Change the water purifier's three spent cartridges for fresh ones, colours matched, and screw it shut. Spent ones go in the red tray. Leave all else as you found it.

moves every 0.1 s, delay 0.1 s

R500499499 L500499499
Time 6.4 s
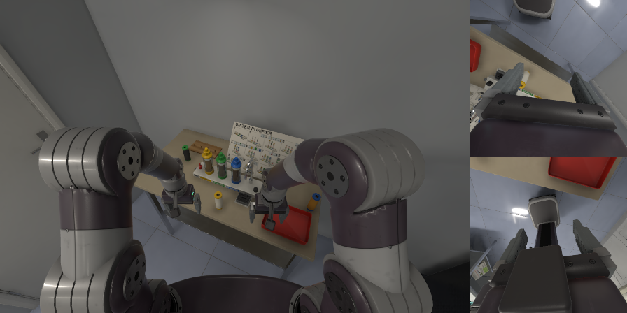C545 R529656328500600500600500500094e541543288 L454657337500600501400500500094e455546293

R500497499 L500497499
R500492499e500492500 L500492499e500492500
R500484499e500484501 L501484499e500484501
R500478499e500478500 L501477499e500478500
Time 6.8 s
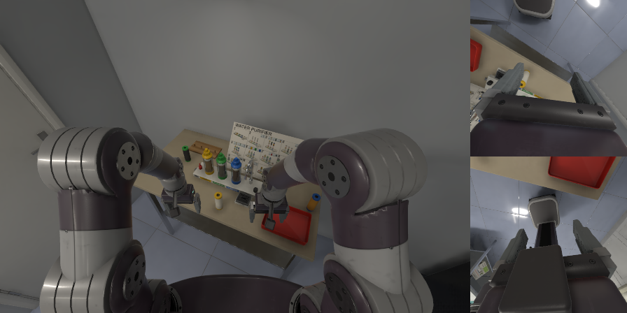C545 R528656328500600500600500500094e541544288 L454657337500600501400500500094e455547293

R501473498e501477496 L500473498e500477496
R501473498e501477496 L500473498e500477496
R500477498e500478499 L500477499e500478499
R500479499e500479501 L500479499e500479501
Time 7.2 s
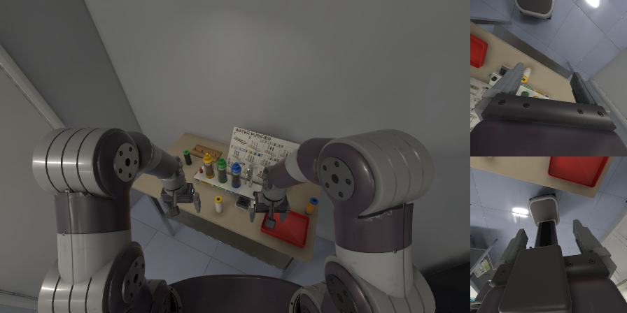C545 R529654328500600500600500500094e541544287 L454655337500600501400500500094e455546292

R500479500e500479501 L500479499e500479501
R500479500e500479500 L500478499e500479500
R500480499e500480500 L501479499e500480501
R500479498e500479500 L501479499e500480500
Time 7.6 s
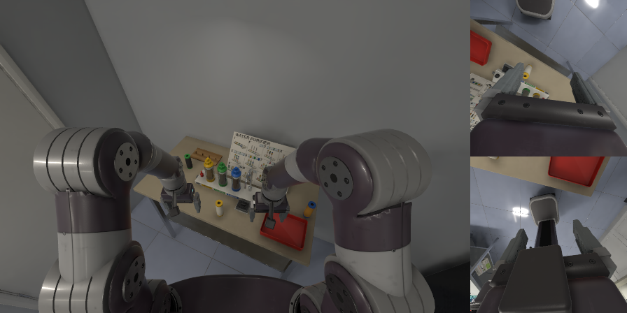C545 R528655328500600500600500500094e541544287 L454655337500600501400500500094e455546292

R501480498e500479501 L500481499e500480501
R501485498e499482505 L500485499e500482505
R500492499e499489504 L500492498e500489504
hold
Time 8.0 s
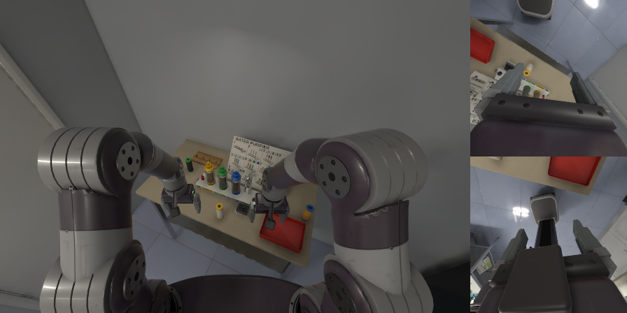C545 R529656328500600500600500500094e541544288 L454657337500600501400500500094e455547293

hold
hold
hold
B501501499
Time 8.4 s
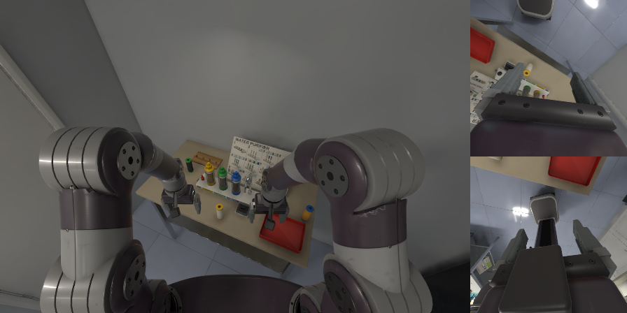C545 R529656328500600500600500500094e541543288 L454657337500600501400500500094e455546293

B505505496
B511512491
B517519486
B523526481
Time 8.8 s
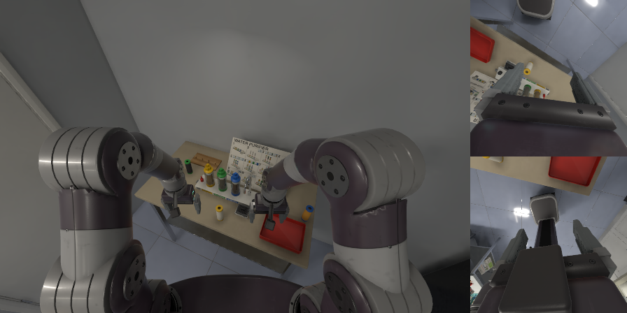C544 R528656328499600501600501500094e540543289 L453657337499600501400499500094e454546294

L496501503 B529533476
B534538472
B539542468
B543545466
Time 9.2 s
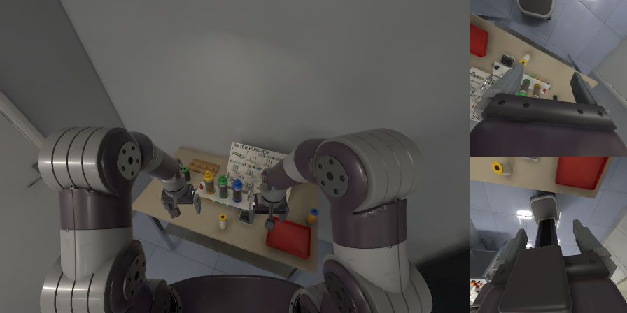C545 R528656328499600500600501500094e542543287 L454657337500600501400500500094e456546291

B545548464
B547551462
B548551461
B548551461
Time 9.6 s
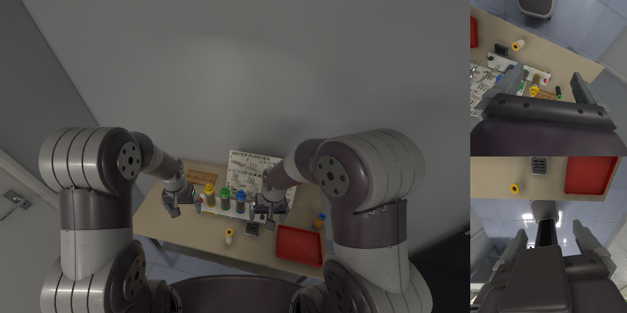C545 R528656328499600500600501500094e543543286 L454657337499600501400499500094e457546290

B547550462
B545548464
B541544467
B538541469
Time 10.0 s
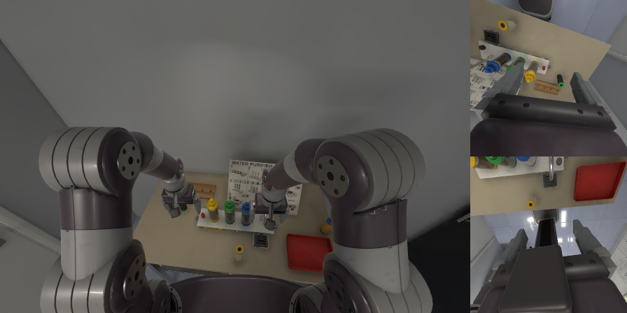C545 R529656327500600500600500500094e544543286 L455657337500600500400500500094e458546290

B533536473
B527530478
B522524482
B516517487
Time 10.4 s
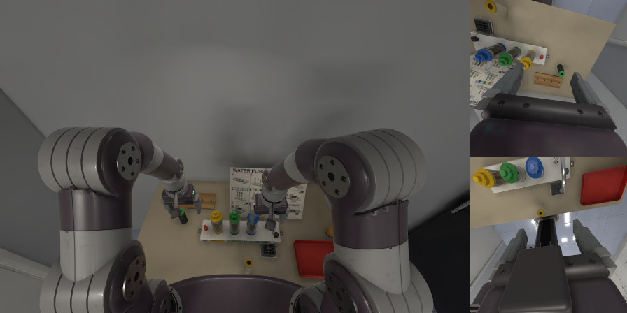C545 R529656327500600500600500500094e543543286 L455657336500600500400500500094e457546290

B509510493
hold
hold
hold
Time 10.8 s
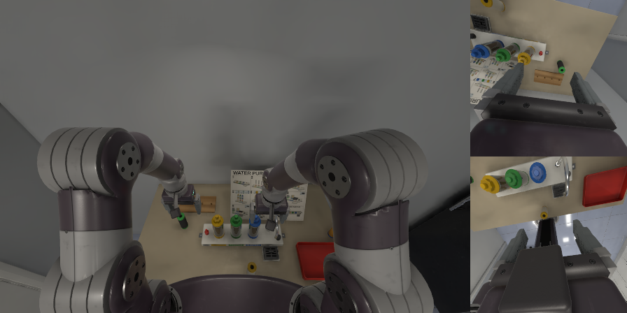C545 R529656327500600500600500500094e542543287 L455657336500600501400500500094e456545292

hold
hold
hold
hold
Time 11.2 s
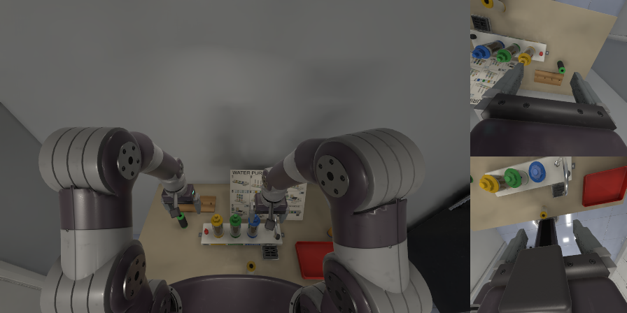C545 R528656328500600500600500500094e541543288 L454657337500600501400500500094e455546293

hold
hold
R509504498 L507504502500516500460
R517510499 L513510508500534500460
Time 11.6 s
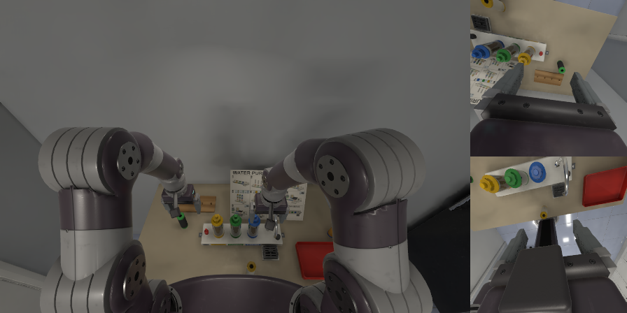C545 R529656328500600500600500500094e541543288 L454657337500600501400500503094e455546293

R527517499 L518515512500546500460
R535522499 L521516513500551499500
R540525499 L521517513500553499500
R542527497 L521517513501554499489
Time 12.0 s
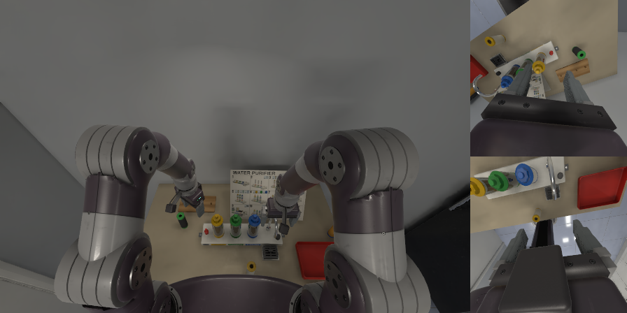C545 R541665328499600500600501500094e545546293 L462664342500600500424500566054e458550300

R543527497 L521517512501554499500
R543527497 L520516512501553499500
R543527497 L518517511501552500500
R542527497 L516519510501551500500
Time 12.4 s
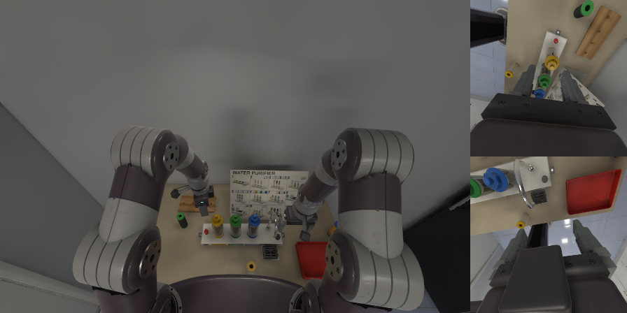C545 R559677328499600500600501500094e555553303 L470671348500600500494500600053e463556308

R539525498 L514521509501551499500
R534521498 L512522508500551499500
R524515498 L510523506500550499500
R515509498 L507524504501549499500
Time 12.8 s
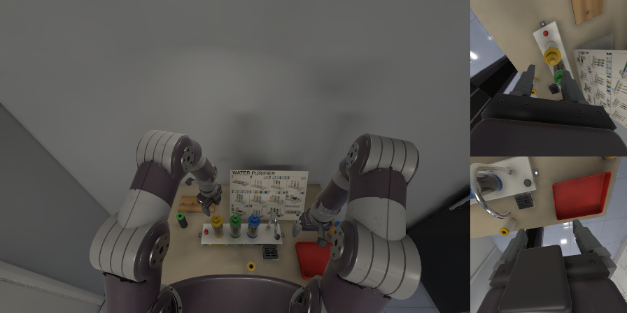C545 R574687327499600500600501500094e567562309 L476681352499600499564501577053e467564315

R507503499 L504525502501548499500
L503526501501546499500
L501522501501538499500
L500515500500527499500
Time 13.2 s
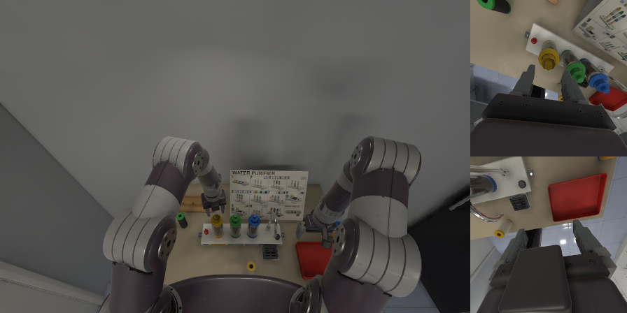C545 R577688327500600500600500500094e571564310 L479692354500600500598500518053e470573320

L499508499500515500500
L499502498501505500500
hold
hold
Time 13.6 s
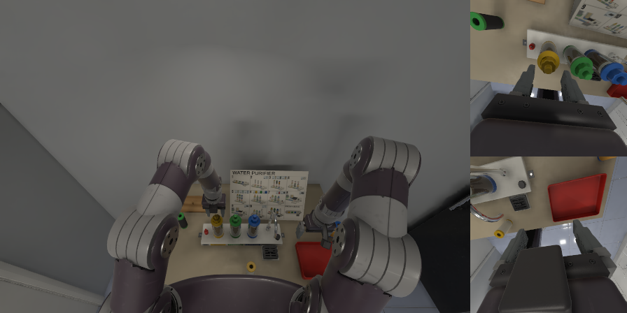C545 R577689327500600500600500500094e570564310 L479695354500600500600500499053e471576322

hold
hold
R499499499
R498499498 L498499499
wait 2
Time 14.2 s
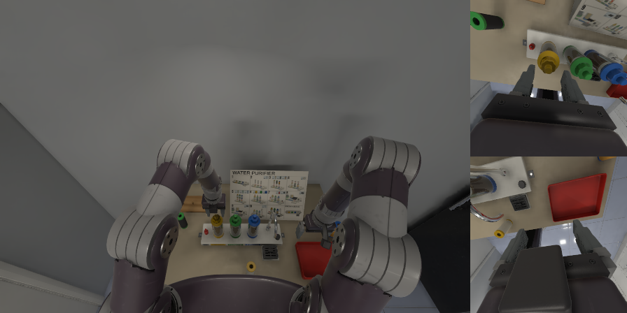C545 R577688327500600500600500500094e570564310 L479695354500600500600500499053e471576322

hold
L500506498
L500514498
L499520499
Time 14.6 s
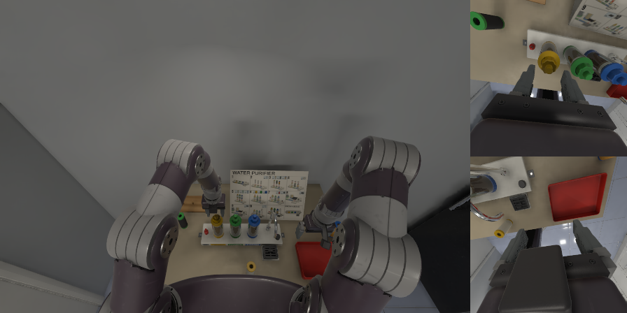C545 R577688327500600500600500500094e570564310 L479696354500600500600500499053e471577323

L499521499
L499517498
L499512498
L499506498
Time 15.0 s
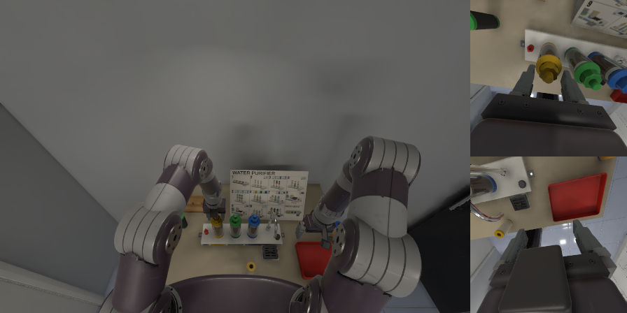C545 R577688327500600500600500500094e570564310 L479705353500600500600500499053e472584325

hold
hold
L499499499500500500460
L499499499500500500460
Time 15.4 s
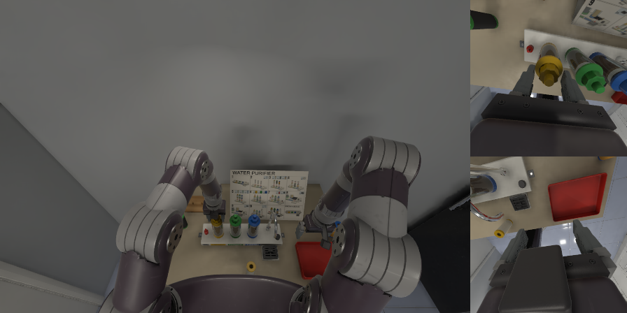C545 R577688327500600500600500500094e570564310 L479706353500600500600500499053e472585326

L499499500500500500460
L499499499500500500490
L499499499500496500490
L499499500500475500490
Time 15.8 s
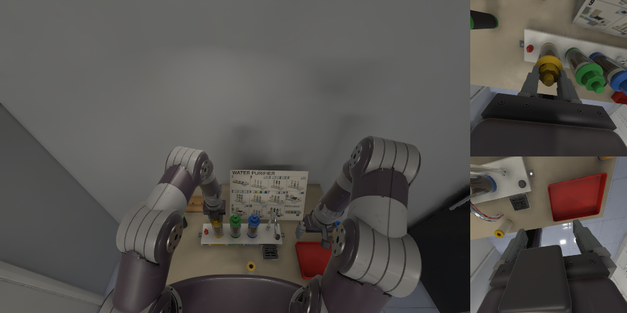C545 R577688327500600500600500500094e570564310 L479706353500600500600500499037e472585326

L499499500500452500500
L499499500500441500500
L498499499500439501500
L498499499500439501500
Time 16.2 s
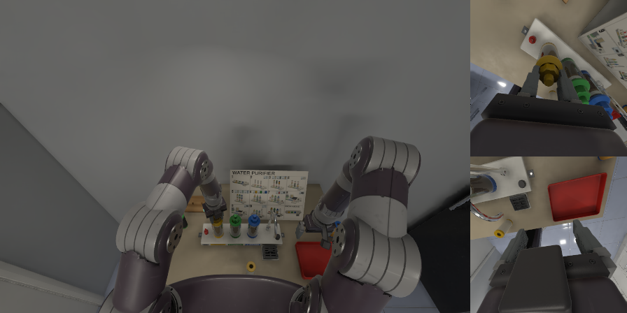C545 R577688327500600500600500500094e570564310 L479706354500600500584500554037e472585326

L498499499500440501500
R499498499 L498499499499440501500
L498499499499440501500
L498499498499439501500
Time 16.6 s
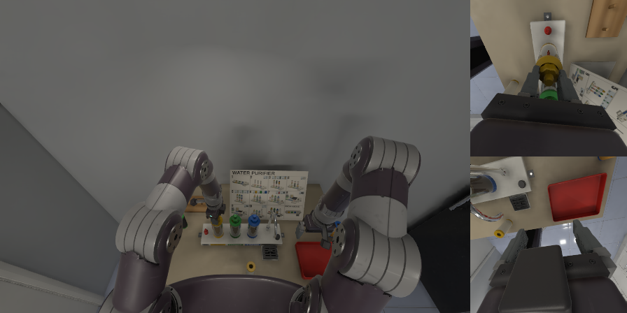C545 R577688327500600500600500500094e570564310 L479706354500600500511499599037e471585326

L498499498499439500500
L498499498499440500500
L498499498499440500500
L498499498499440500500
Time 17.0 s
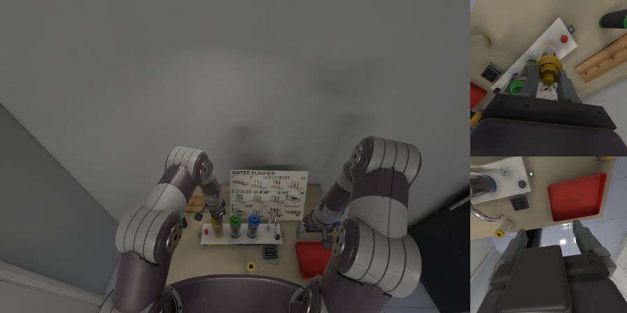C545 R577688327500600500600500500094e570564310 L479706354500600500430500571037e472585326

L498499497499439500500
L499499497499439500500
L499499497499439501500
L499499497500440501500
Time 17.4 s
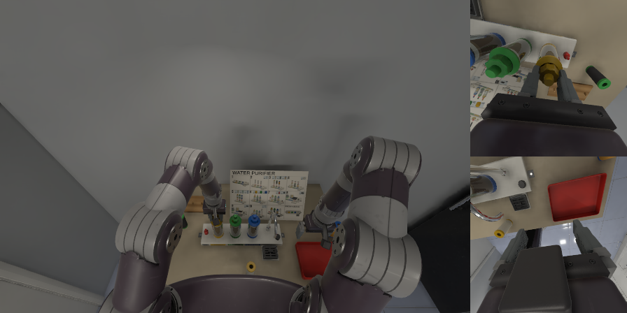C545 R577688327500600500600500500094e570564309 L479706354500600500401500490037e472585326

L499499497500439501500
L499499497499439501500
L499499498499439501500
L500499498499440500500
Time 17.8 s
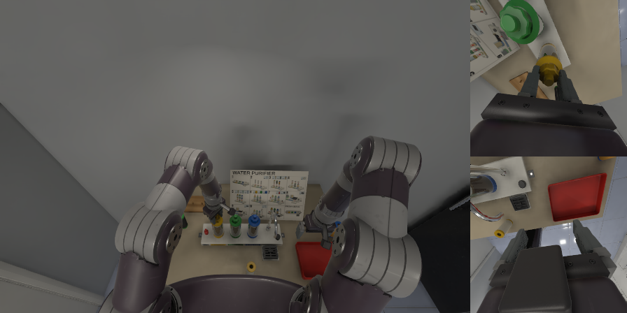C545 R577688327500600500600500500094e570564310 L479706354500600501446501416037e472585326

L500499498499440500500
L500499498499440500500
L500499498499440500500
L500499499499440500500
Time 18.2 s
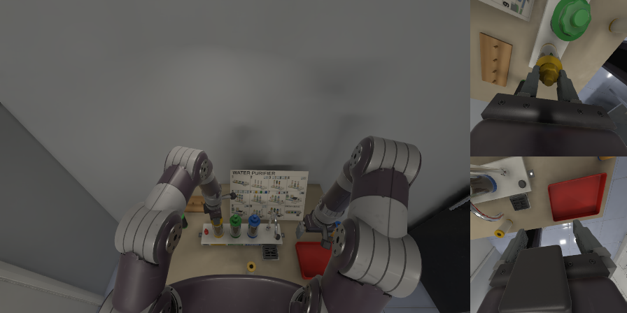C545 R577688327500600500600500500094e570564310 L479706354500600501531501405037e472585326

L500499499499444500500
L500499499499464500500
hold
hold
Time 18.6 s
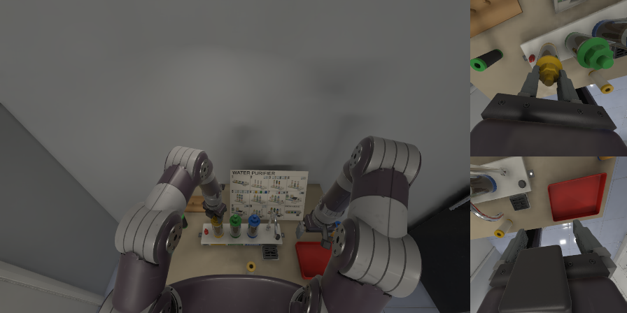C545 R577688327500600500600500500094e570564310 L479706353500600500587500451037e472585326

hold
L499499499500501500512
hold
hold
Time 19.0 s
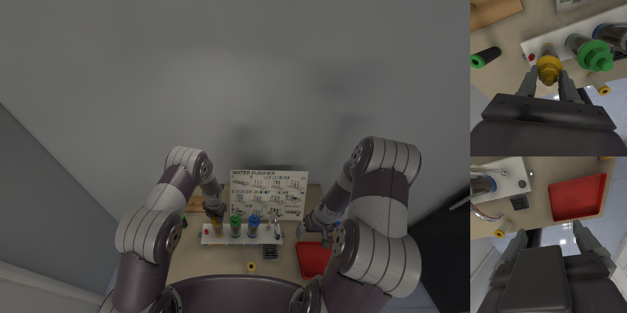C545 R577688327500600500600500500094e570564310 L479706353500600500588500453049e472585326

hold
L500500499500513500500
L500500499500537499500
L499499499500554499500
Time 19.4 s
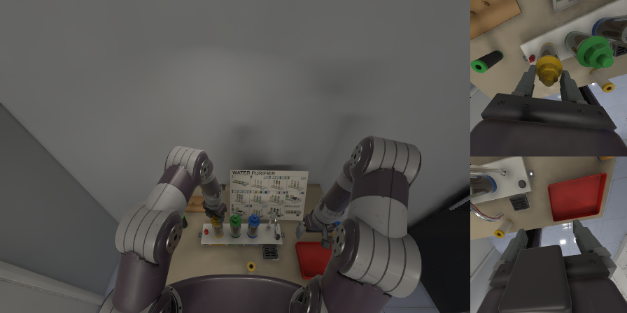C545 R577688327500600500600500500094e570564310 L479706353500600500580500440049e472585326

L499499500500559499500
L499499499500561499500
L499499499500561499500
L499499499500561499500
